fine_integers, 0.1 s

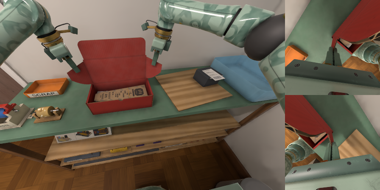R 632 -150 203, 9 15 -98, 88 -47 1, 2. L 632 220 201, 9 -16 -98, -89 -46 -1, 2. Base. Head -10 46. Camera 182 -13 448, 69 -12 -72, -17 -99 0
63179,-14986,20314,-26124,-15672,-2449,202,63198,22016,20132,25993,-15801,2427,202,0,0,0,-1678,8011

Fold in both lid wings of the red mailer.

62600,-14600,20340,-27331,-13608,-2436,0,62577,21608,20157,27214,-13713,2426,19,-17,17,1,-1674,8011
